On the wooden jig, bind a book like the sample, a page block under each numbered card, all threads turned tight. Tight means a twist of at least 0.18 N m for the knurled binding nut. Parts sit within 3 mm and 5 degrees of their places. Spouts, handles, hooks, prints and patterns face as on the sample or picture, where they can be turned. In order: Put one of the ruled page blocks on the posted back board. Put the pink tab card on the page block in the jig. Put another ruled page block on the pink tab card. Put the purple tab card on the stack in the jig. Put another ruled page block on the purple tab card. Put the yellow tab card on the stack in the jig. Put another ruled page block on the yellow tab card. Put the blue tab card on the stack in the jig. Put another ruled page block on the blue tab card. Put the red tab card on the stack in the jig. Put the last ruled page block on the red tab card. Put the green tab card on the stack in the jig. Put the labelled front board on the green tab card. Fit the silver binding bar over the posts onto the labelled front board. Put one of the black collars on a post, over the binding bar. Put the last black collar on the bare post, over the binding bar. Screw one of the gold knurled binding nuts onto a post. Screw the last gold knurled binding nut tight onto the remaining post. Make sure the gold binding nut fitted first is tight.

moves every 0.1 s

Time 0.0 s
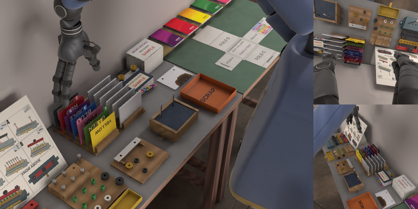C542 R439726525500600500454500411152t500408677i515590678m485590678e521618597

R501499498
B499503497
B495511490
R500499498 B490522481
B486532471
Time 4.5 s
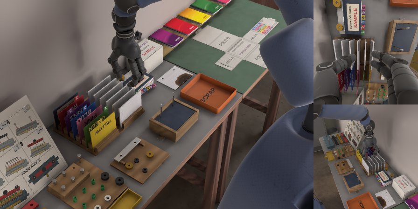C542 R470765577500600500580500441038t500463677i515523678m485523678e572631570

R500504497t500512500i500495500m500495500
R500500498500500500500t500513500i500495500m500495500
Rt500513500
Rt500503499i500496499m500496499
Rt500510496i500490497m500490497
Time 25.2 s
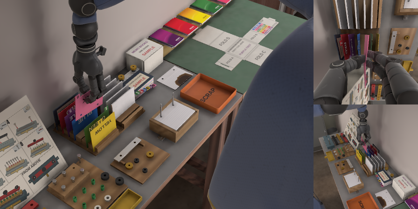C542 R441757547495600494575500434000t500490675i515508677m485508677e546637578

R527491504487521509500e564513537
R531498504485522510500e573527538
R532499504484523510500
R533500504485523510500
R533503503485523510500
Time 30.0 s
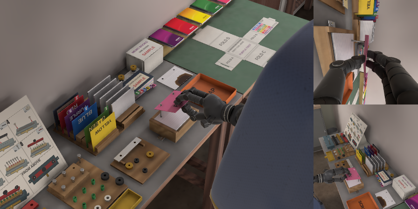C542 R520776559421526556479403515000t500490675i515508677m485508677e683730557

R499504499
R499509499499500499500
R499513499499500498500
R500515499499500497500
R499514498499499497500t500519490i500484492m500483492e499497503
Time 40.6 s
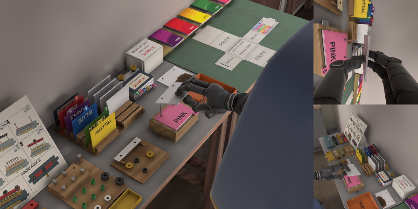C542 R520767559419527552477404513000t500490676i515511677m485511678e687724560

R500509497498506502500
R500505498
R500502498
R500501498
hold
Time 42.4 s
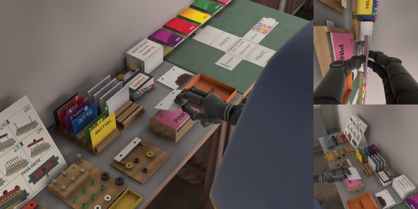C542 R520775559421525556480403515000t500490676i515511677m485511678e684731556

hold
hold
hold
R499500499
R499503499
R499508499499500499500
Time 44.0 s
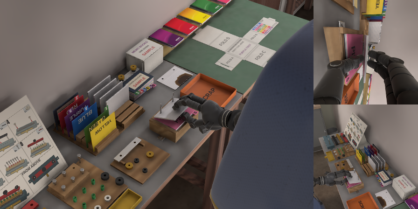C542 R519785559423530555475405518009t500484677i515516678m485516678e682732556

hold
hold
R503499497
R505500495
R510501491
R514501488
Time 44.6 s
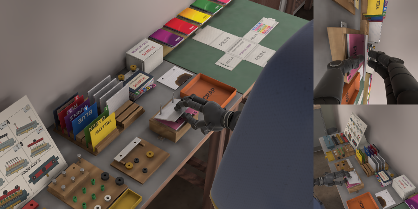C542 R521785558423531555475405518009t500484677i515515678m485516678e684732555

R519501485
R519500485
R516496487501498499500e514489500
R512491490503495497500t500499500e515480507
R506480496507488495500t500498500i500501500e519464516
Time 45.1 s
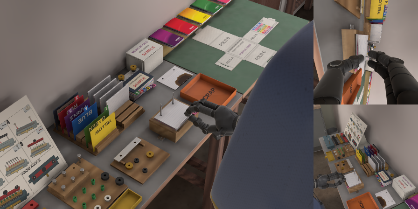C542 R530784552421531553473405515009t500484676i515515678m485516678e691728553

R502471499511482493500e524448524
R495467501513477490500
R488467501515474489500
R481470502515473489500e514445523
R474478503515473489500
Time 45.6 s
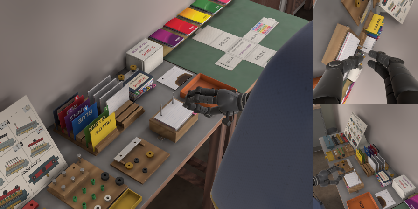C542 R526769551411535529459411480011t500482677i515516678m485516678e699703565

R467484503514473488500
R462488504514473488500
R458492505514473488500
R453495504515473488500
R450496504515472488500
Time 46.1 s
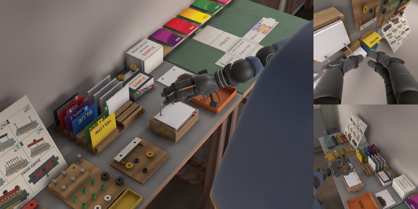C542 R506765553413548499462430439011t500482677i515516678m485516678e684693579

R449496504515472487500e431484536
R448496504516472487500e422479536
R448496503516472487500e416475533
R450497503516473487500
R451496503516475488500
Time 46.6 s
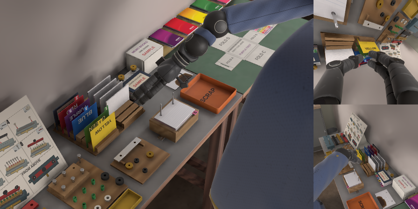C542 R480765554431568476489458410011t500482677i515516678m485516678e644684595

R453496501515476488500
R454496501514476489500
R456497501514477489500
R457497501514478489500
R457496500514478490500e412463490
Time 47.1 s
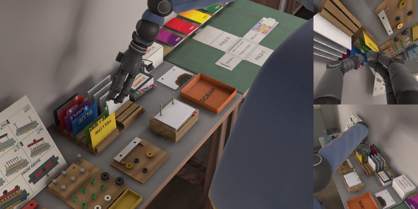C542 R457765555457586472524481405011t500482677i515516678m485516678e599669598

R458497500514479490500
R460498500514480491500
R461498499513480491500
R464499499513480491500
R466500499513480491500
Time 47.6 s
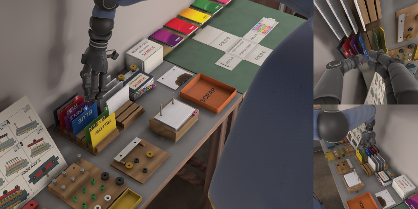C542 R437765556481596481556495418011t500482677i515516678m485516678e558652585

R468501499513480491500
R472505498513480491500
R479510498513481492500
R488514498510486494500
R496514499506492497500
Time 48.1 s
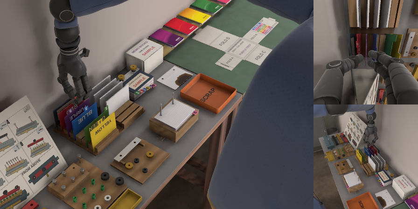C542 R425768556499600497580499440011t500482677i515516678m485516678e529645565

R501512499
R501507499
R501503499
hold
hold
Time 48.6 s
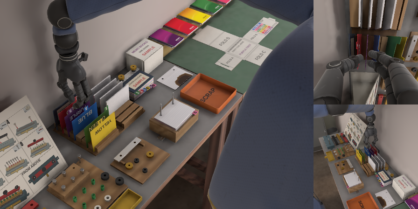C542 R425772556499600499582500442011t500482677i515516678m485516678e527647564

hold
hold
hold
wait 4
R501503499
R502507499
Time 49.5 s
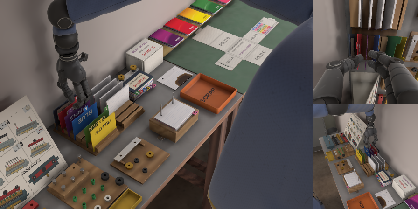C542 R425773556499600500581500442011t500482677i515516678m485516678e527647564

R502514499
R501519498500500499500
R501523497e490516491
R501522497t500504500i500496500m500495500
R502516498t500505500
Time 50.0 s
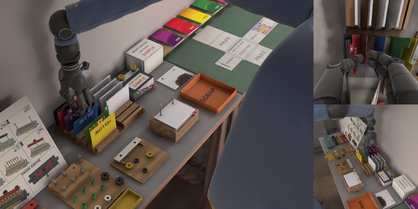C542 R426783556501600499581499442010t500483676i515516678m485515678e526653562

R502509497t500505500i500495500m500495500
R501504498t500505500i500495500m500494500
Rt500505500i500495500m500495500
R500499498t500501500i500498500m500499500
Rt500510495i500493497m500492496
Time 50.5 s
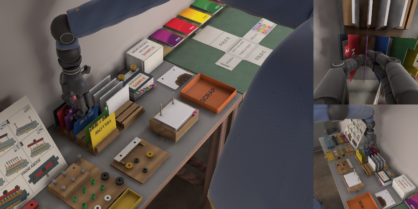C542 R427786556500600499581499442000t500488677i515510679m485510679e526654562

Rt500520488i500485492m500483491
Rt500528484i500479489m500477488
R500498499t500526485
R500492499t500526485
R500485499
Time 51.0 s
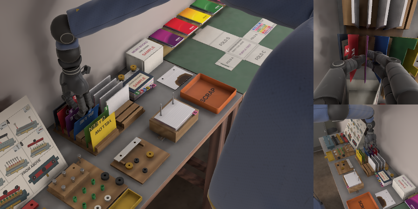C542 R427785556500600499582499442000t500491675i515509677m485509678e526654562

R500472499
R500461499
R500450500500501500500
R502449499499503501500
R506455499495507503500
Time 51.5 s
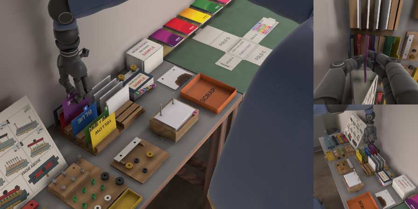C542 R427765556499600499580500441000t500491675i515509677m485509678e530642566

R513466500492512505500e534490527
R523481502489517507500e548499536
R530492502487520508500e560514541
R533497501486521509500e568526542
R535502500486522510500e575535539
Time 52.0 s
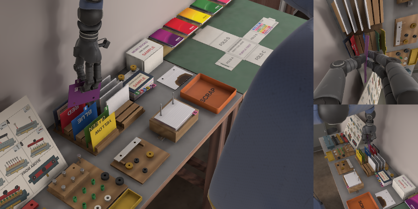C542 R438756556484597484560496420000t500491675i515509677m485509678e556643584

R534499500486522510500e578533533
R536502499485522510500e578537528
R536501499485522510500
R537501500485522510500
R538502500485523511500
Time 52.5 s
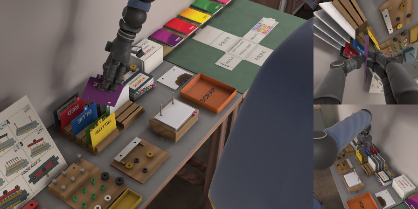C542 R456755557459587472527482405000t500491675i515509677m485509678e596660598

R539502500484524511500
R541502499484525512500
R541502498484525512500
R542502498483526513500e589535484
R543502498483527513500
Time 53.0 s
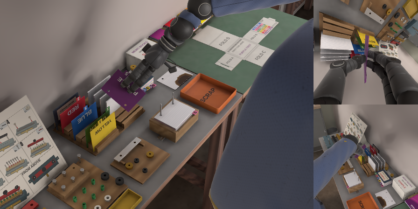C542 R476755558431568475490457410000t500491675i515509677m485509678e641679597

R546503498482528513500
R546502498482528514500
R545503498483528514500
R543503498483528513500
R541504497484527513500e553516468
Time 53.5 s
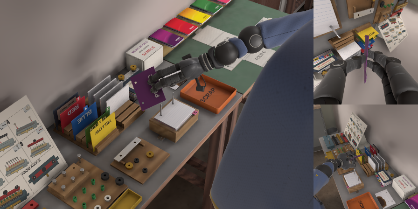C542 R498756558411546497465428440000t500491675i515509677m485509678e679691582

R539506497484527513500e544516470
R538508497484527513500
R533511497484527513500
R528513497484528513500
R522515496484528513500
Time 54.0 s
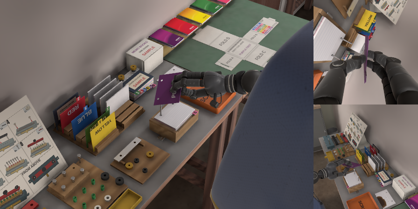C542 R516759559409530529464409482000t500491675i515509677m485509678e694703568

R515517496485527512500
R507519497487525511500e481558474
R503519497490520508500
R501518497493514505500
R500512497
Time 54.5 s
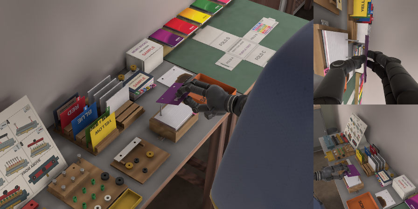C542 R521767559420526554478403514000t500491675i515509677m485509678e688726557

R500507497499503501500
R500503498
hold
hold
hold
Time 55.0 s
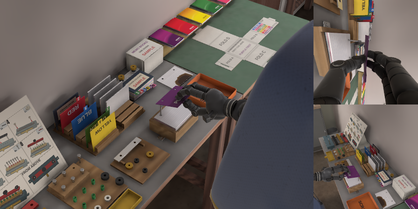C542 R521770559421526556480403516000t500491675i515509677m485509678e687729555

hold
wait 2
R498502499
R497504500501501499500
R497505500
R498505499501501499500
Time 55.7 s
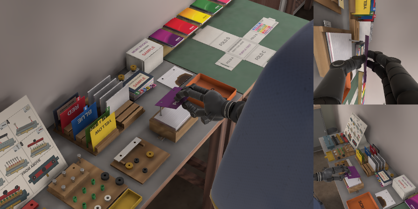C542 R520772559422526557479403515000t500491675i515509677m485509678e685731555

R498507499
R499508499
R500508499
R500506498
R499503498
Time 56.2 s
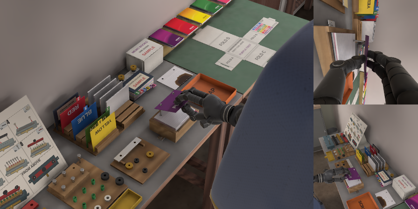C542 R520776559422526557479403515000t500491675i515509677m485509678e685733553

hold
hold
hold
R500502499t500525486i500479490m500477488
R500506499500500499500
R500511499499500498500e499496504
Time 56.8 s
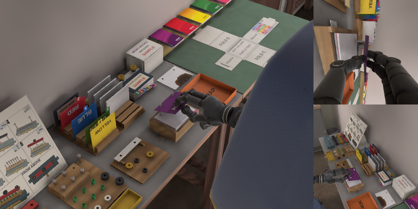C542 R519778559422527557478404515000t500491675i515509677m485508678e684733553

R499514499498500497500t500519490i500484493m500483492
R499512499498500497500t500507497i500495498m500494498
R500508499t500499500i500501500m500501500
R500503499t500498500i500502500m500502500
Rt500497500i500503500m500503500
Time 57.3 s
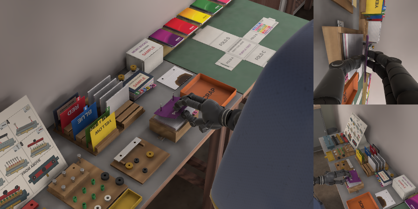C542 R519783559423530556475405517000t500488676i515511678m485511678e683733554

Rt500497500i500504500m500504500
Rt500494500i500505500m500505500
Rt500496500
hold
hold
hold
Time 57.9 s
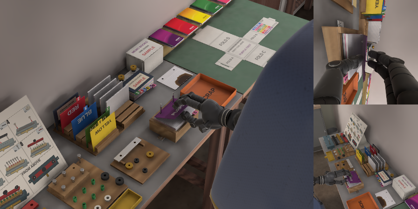C542 R519783559423531556475405517011t500483676i515516678m485516678e683733554

R502499497t500499501
R505500494
R510501491
R515502488
R518501485
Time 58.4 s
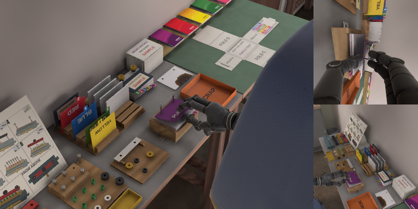C542 R524785556423531556475405517012t500482677i515516678m485516678e686733552

R519499484500499500500
R516496487501497499500
R512492491503495498500e515480507
R506481495507488495500
R502472499511482492500
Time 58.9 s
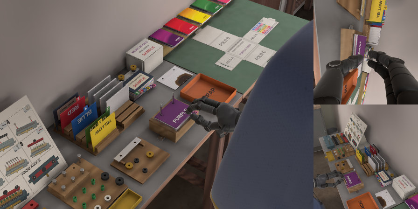C542 R530780551419531549468405507012t500482677i515516678m485516678e694725553

R497468503513477490500
R492469504514474489500
R488472506515473489500
R483479508515472489500
R478485509515472488500
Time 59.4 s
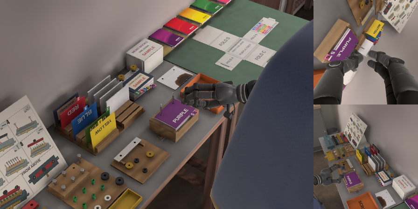C542 R524767553410538520457416466012t500482677i515516678m485516678e701698566

R474489512515472487500
R470492513515472487500
R468495514515472487500
R466496514515472487500
R464496515516471487500
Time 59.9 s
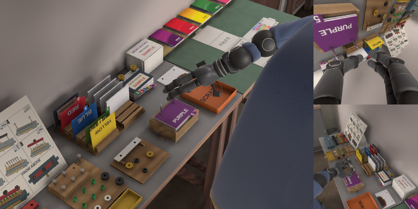C542 R509765559417555490469440426012t500482677i515516678m485516678e687688579

R463496515516470486500
R461496515517470486500
R460496515518469485500e419477534
R460496513518469485500e411471531
R461495513518470485500e409468525
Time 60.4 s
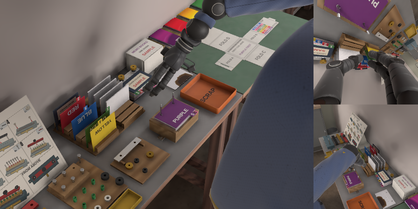C542 R490765567443578472506470405012t500482677i515516678m485516678e649679595

R462496512517471486500e408466518
R463496511517472487500e407465511
R464496511517474487500e410465504
R465496510517474487500e408463498
R467498509516474487500
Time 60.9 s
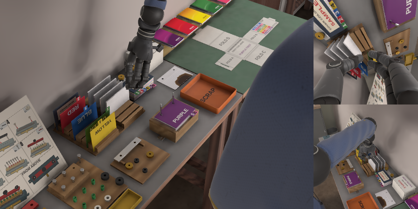C542 R472765573474594477547492412012t500482677i515516678m485516678e604662599

R468499509517473488500
R469500508517473488500
R475506505516476489500
R482512502513480490500
R491517500510486493500
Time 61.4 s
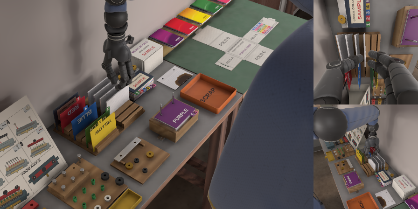C542 R461769577498600496579499438012t500482677i515516678m485516678e567649590

R496518499506492496500
R500515499503496499500e485497494
R500509499e491495496
R499502498e495500498
hold
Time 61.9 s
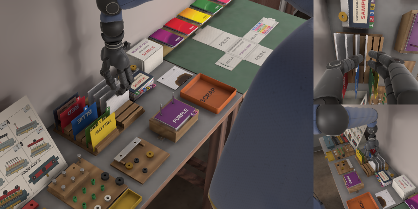C542 R460775577500600499582499442012t500482677i515516678m485516678e560648587

hold
hold
hold
R500501498
R500505498
R500511498
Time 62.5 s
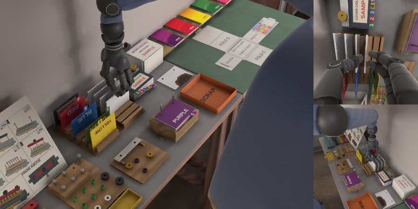C542 R460776577500600500582500442012t500482677i515516678m485516678e560649587

R500515498
R500517498
R499516499t500505500i500497501m500495500
R500513499t500506500i500496501
R500508499t500506500i500495500m500494500
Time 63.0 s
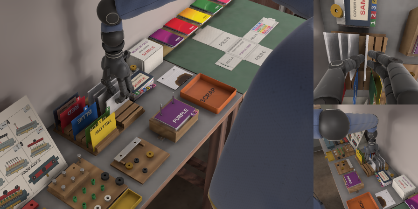C542 R460785577500600499582499442004t500487677i515514679m485512678e559654586

Rt500506500i500494500m500494500
Rt500500499i500494500m500499500
Rt500507497i500495498m500495497
R500500499t500518491i500488493m500486493
Rt500528485i500481490m500479490
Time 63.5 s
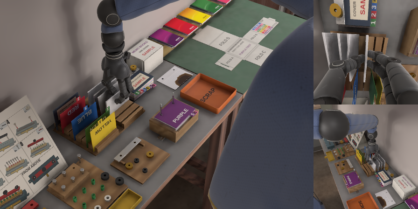C542 R460785577500600500582500442000t500489676i515511678m485511678e559655586

Rt500529484i500479489m500477489
R500497499i500478489
R500492499
R500485498
R500473498
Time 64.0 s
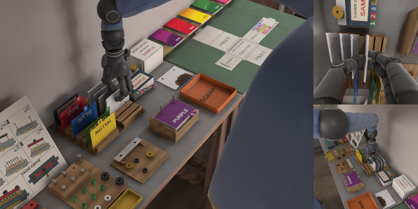C542 R460782577500600500582500442000t500490676i515511678m485511678e559653586

R500461499
R499450499500501501500
R500447498498502501500e507464503
R504455498495507503500e517473507
R509466497492513505500e530490512
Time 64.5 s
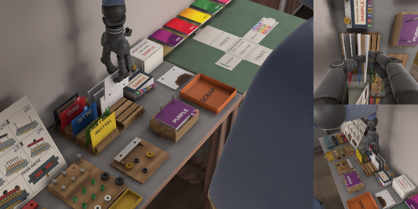C542 R461758577496600496577500436000t500490676i515511678m485511678e565639589

R517481496487520508500
R524491494484524511500
R528497494483526512500
R529500491483527512500
R528501490482527512500
